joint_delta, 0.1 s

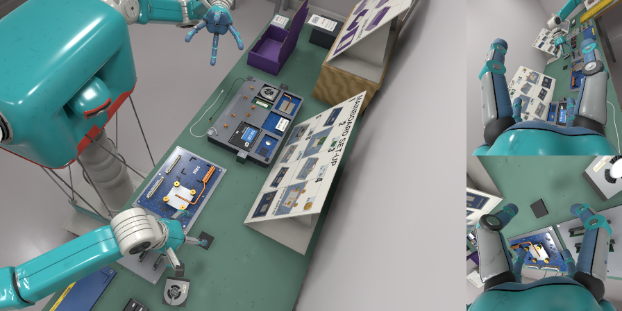R joints 62 66 -53 107 -94 68 42, 506 -234 88, 25 35 -90, -95 -11 -31, 101, tips 0 -58 123, 57 0 124, 0 57 123, -57 0 123. L joints 17 58 16 128 -58 55 -118, 380 231 315, 31 -95 -7, -95 -31 5, 126, tips 0 73 123, 73 0 123, 0 -73 123, -73 0 123. Torso joints 377. Base. Camera 661 -440 866, -14 53 -84, 92 37 8

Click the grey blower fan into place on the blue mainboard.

R453513542393645495164501t500500500i500500500m500500500r500500500
